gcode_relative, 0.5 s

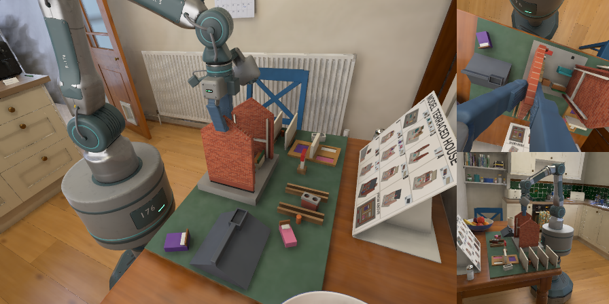R 401 179 1017, 0 -1 -100, -17 99 -1, 11. Base. Camera 774 -278 1341, -52 63 -57, 81 58 -9

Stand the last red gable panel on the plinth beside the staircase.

G91 G1 X1.0 Y0.1 Z-4.1 A0.6 B0.3 C-0.5 S6.5
